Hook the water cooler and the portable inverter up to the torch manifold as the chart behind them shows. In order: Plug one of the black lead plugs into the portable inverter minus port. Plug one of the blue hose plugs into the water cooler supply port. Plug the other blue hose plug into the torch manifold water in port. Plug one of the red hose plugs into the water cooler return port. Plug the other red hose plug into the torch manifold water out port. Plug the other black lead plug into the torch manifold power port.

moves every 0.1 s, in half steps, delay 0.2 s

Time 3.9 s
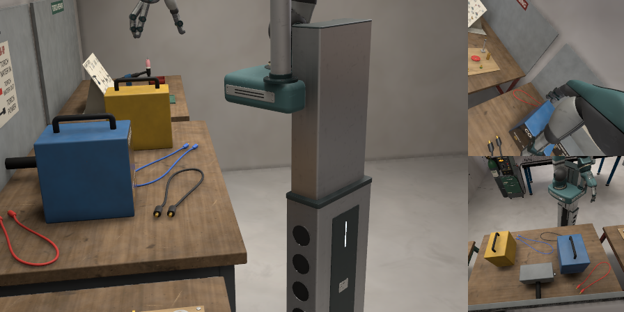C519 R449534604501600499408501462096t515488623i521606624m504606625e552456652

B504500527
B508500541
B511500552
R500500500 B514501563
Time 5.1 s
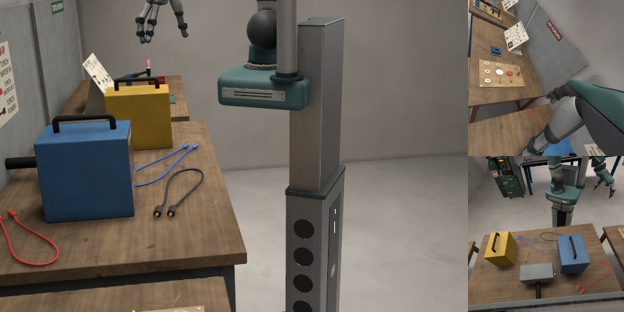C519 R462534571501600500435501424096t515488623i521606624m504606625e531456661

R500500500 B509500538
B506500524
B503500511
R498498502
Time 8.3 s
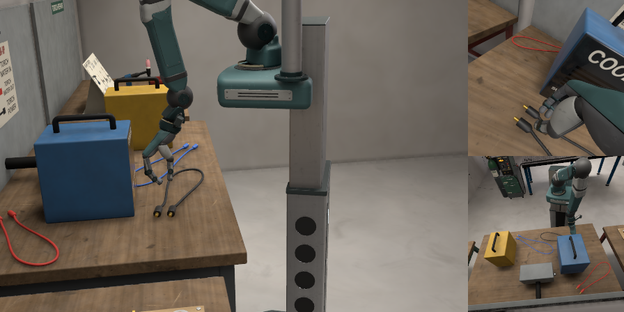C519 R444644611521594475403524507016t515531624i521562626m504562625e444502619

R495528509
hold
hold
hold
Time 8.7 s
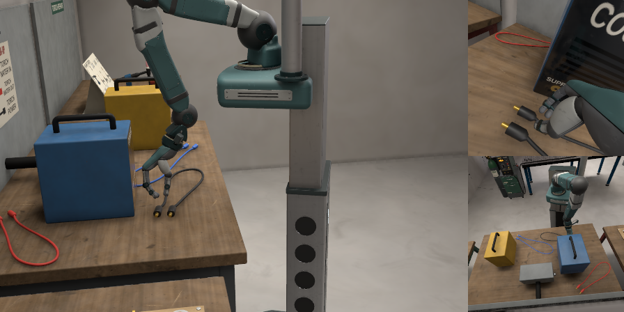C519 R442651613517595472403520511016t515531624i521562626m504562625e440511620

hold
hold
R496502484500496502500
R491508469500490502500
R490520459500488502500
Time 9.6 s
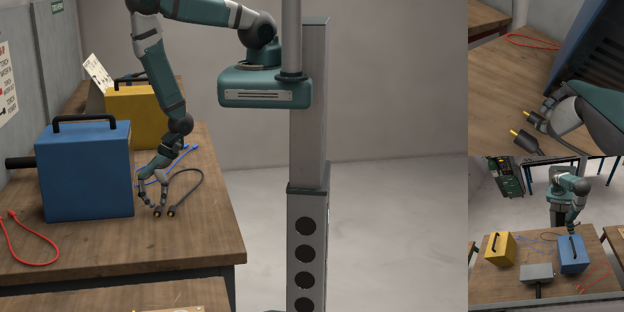C519 R440657605518595474402519502016t515531624i521562626m504562625e441516614

R504506499500492510500
R506502501500488516500t500502500
R508502501499486520500t499503500
R508502501498486525500
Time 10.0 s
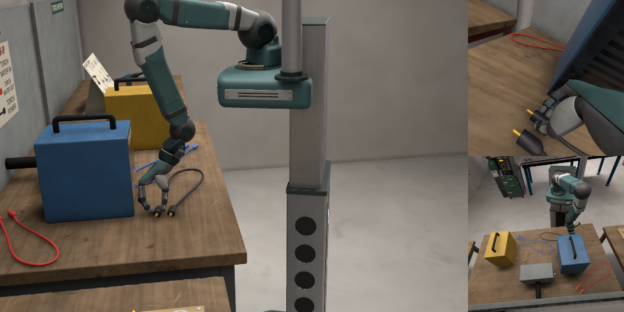C519 R440659605513596475401513497018t516529625i521562626m504562625e440521613

R508502501496488527500t498504499
R508502501497490523500
R506504501499492518500t498502499i500501499m500501500
R504504501m500501500
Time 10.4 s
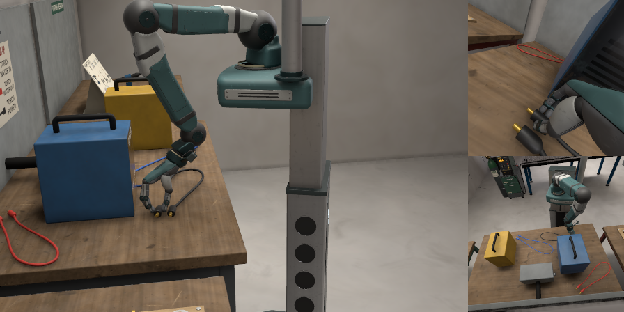C519 R441659605499597474401496488017t516531625i521563626m504563625e439528611

R502506502
Rt498501499
R500506500
R502504500t498501500
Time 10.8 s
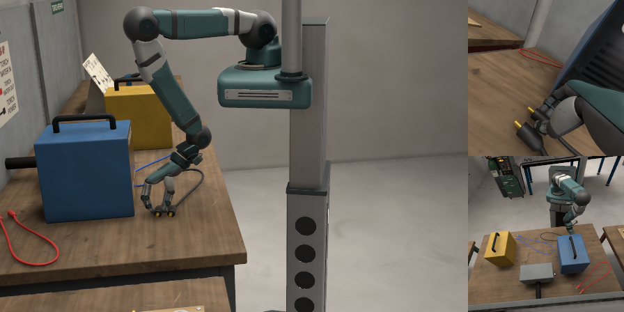C519 R441659605495596474401492487019t515531624i521565625m504564625e439531611

R502502500500500500500i500498500
Rt500503500i500499500m500499500
Rt502507498i500496499m500497499
Rt502510497i500494498m500496498
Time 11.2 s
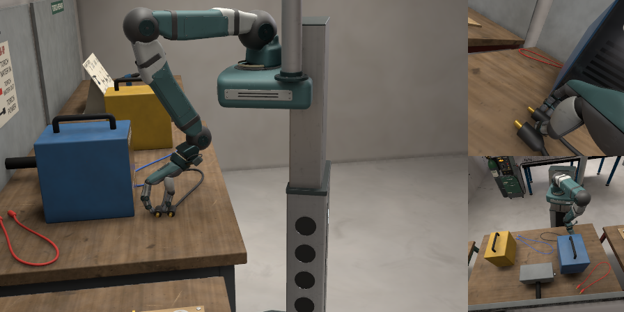C519 R441660605495596473401492487020t514530624i521565625m504565626e439532611

Rt503519493i499487496m500493497
Rt504530487i499480492m500489495
Rt504532485i499478491m501488495
hold
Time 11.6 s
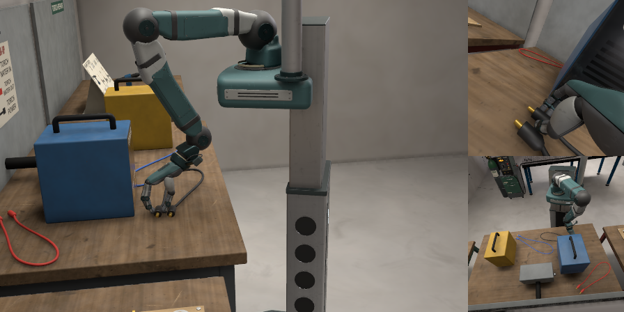C519 R441660605495596473401492487017t515533623i521565625m504564625e439532611

hold
Rm500487495
hold
hold
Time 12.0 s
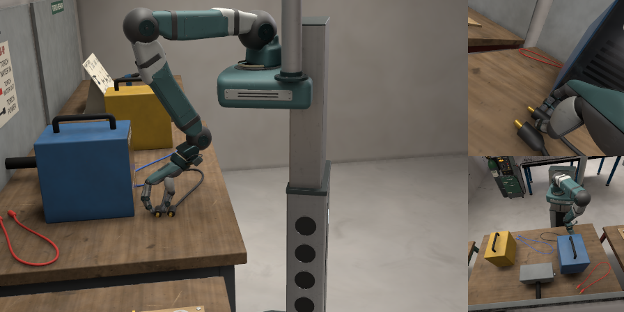C519 R441660605495596473401492487016t515533623i522564625m504564625e439532611

R500482502
R499464506501502496500
R498452525504510485500
R499450545506518475500
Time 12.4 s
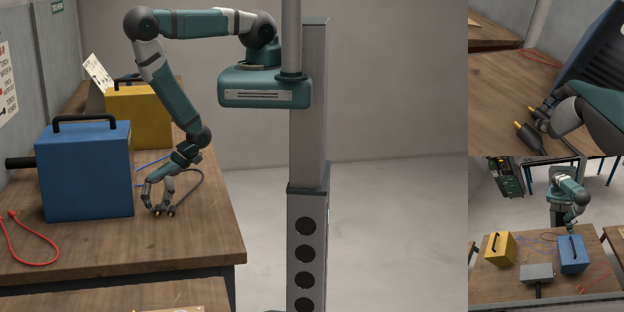C519 R441656605496596474401493487016t515533623i522564625m504564625e439528611

R500452569509528464500
R499456587508538460500
R498460608504546461500
R498460622503554465500
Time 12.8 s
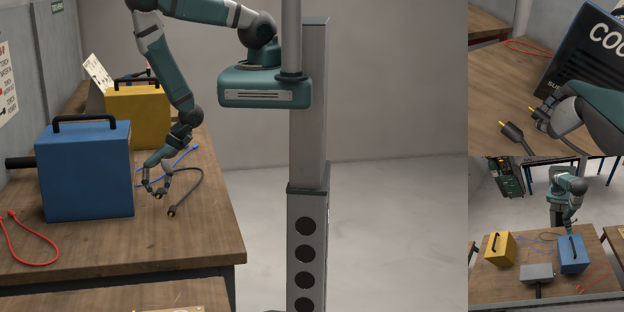C519 R442647618513596477401515506016t515533623i522564625m504564625e440508624

R498462632500558472500
R497466636497560478500
R499470638496560484500
R499474640496560488500
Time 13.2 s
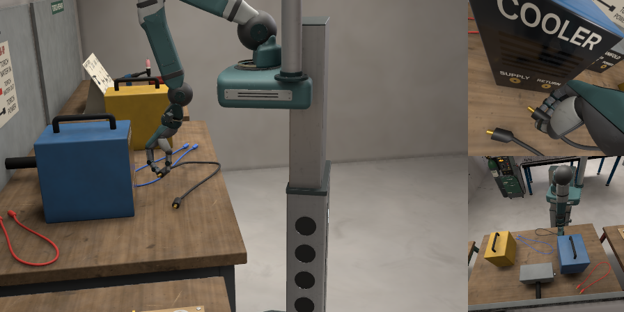C519 R442639642522592469417534543016t515533623i522564625m504564625e444494649

R502478641497558492500
R504480643497554496500
R508484642500550500500
R510488642500548502500
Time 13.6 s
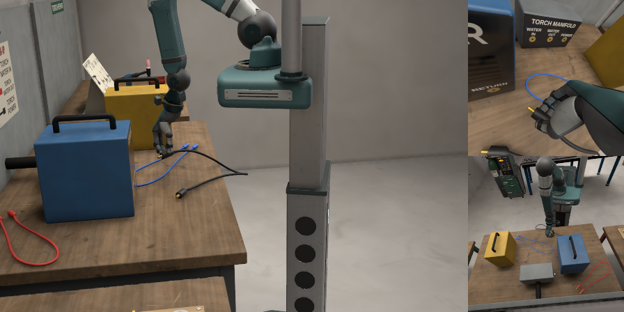C519 R442634668513590459443541571016t515533623i522564625m504564626e453487672

R512494642502542502500
R512498642503538504500
R513502640505534505500
R515504639507530507500
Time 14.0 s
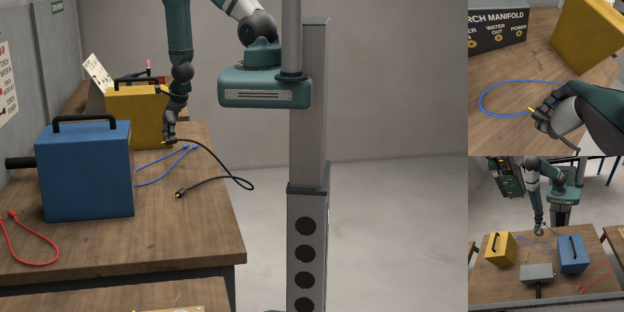C519 R443632698496590458469539587016t515533623i522564625m504564626e464486688

R517508637509526507500
R519512637511522506500
R521518634513518506500
R522520632515516506500
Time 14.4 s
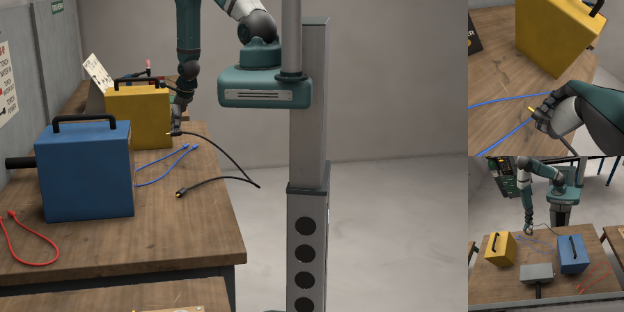C519 R445634722486592463482534592016t515533623i522564625m504564626e472490701

R524524632515514506500
R524528630517510503500
R526532628519506503500
R525534626521504503500
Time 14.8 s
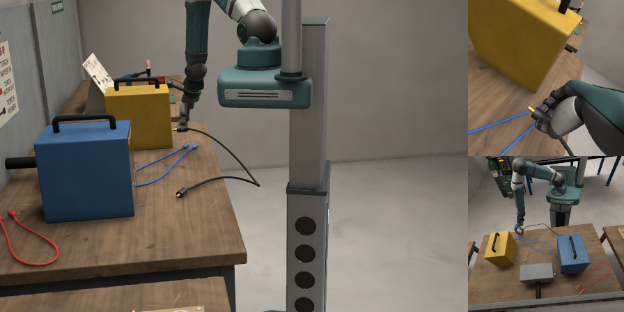C519 R448639748480594474491525596016t515533623i522564625m504564626e478499711

R526536617520502501500
R526536603518500499500
R522530580516500500500
R517522558512500500500
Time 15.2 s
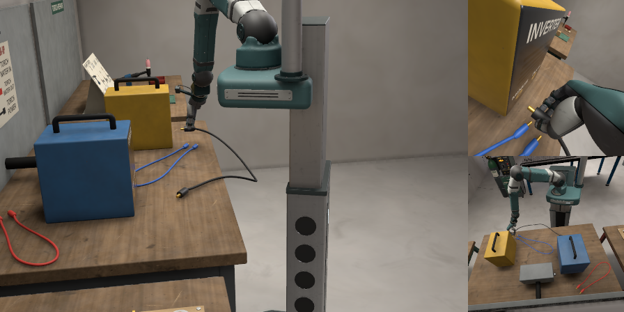C519 R453647774479597487492512599016t515533623i522564625m504564626e483511720

R509512531508498499500
hold
hold
R502500502
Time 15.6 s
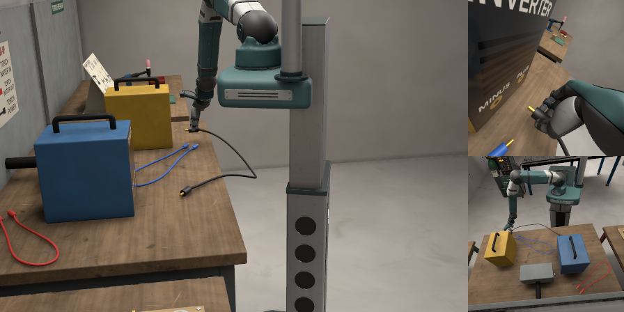C519 R455649779480597491491508599016t515533623i522564625m504564626e485516723

hold
hold
hold
hold
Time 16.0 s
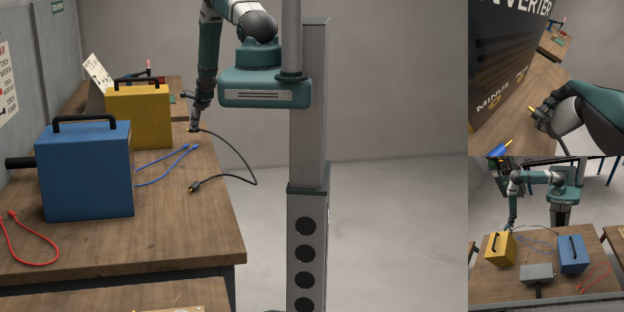C519 R455649780480598491491507599016t515533623i522564625m504564626e485516723

hold
Rt503530486m501486493
hold
hold
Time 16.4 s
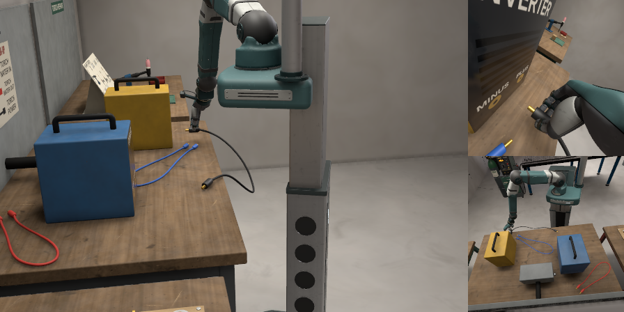C519 R455649779480598491491507599016t515533623i522564625m504564625e485516723

hold
hold
hold
hold
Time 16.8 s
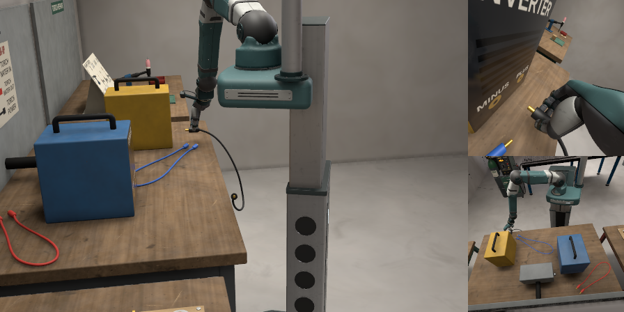C519 R455649779480598491491507599016t515533623i522564625m505564625e485516723

hold
hold
hold
hold
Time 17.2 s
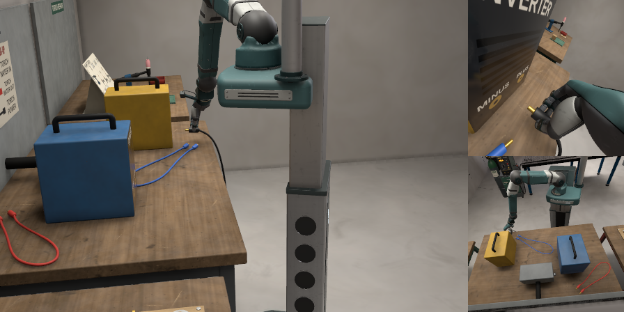C519 R455649779480598491491507599016t514533623i522563624m505564625e485516723

Rt508531486i498481493
hold
hold
hold
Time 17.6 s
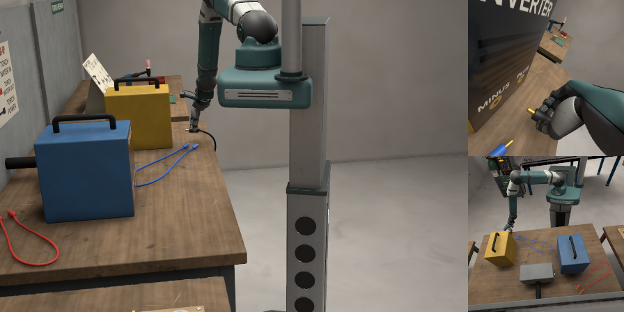C519 R455649779480598491491507599016t513533623i521563625m505564625e485516723

hold
hold
hold
hold
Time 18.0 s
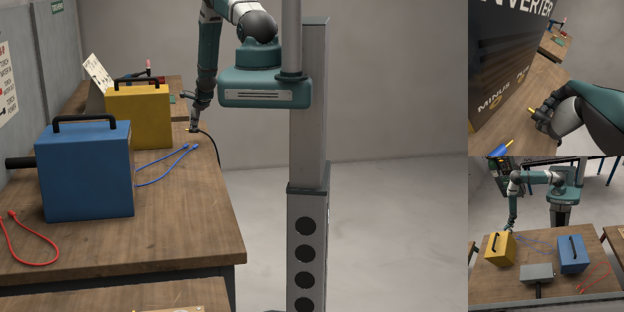C519 R455649779480598491491507599016t514532623i521563625m505564625e485516723

hold
hold
hold
Rt504532485i500480492m500489495
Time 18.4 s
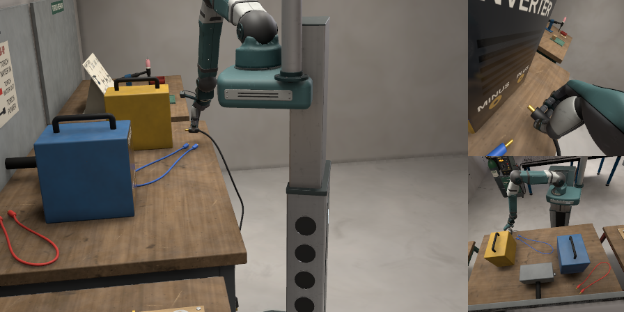C519 R455649779480598491491507599016t517532624i520563625m505562625e485516723

hold
hold
hold
hold
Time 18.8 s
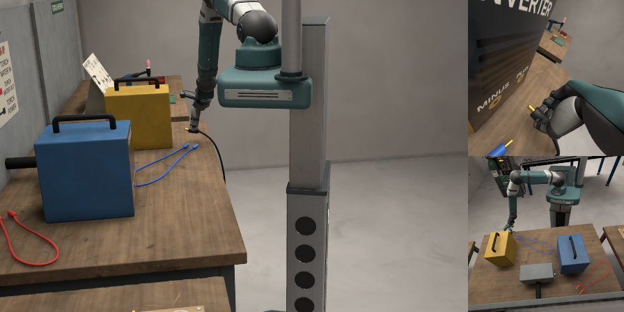C519 R455649779480598491491507599015t517532624i523563625m505562625e485516723

hold
hold
R490500489504496499500
R477500479510490500500
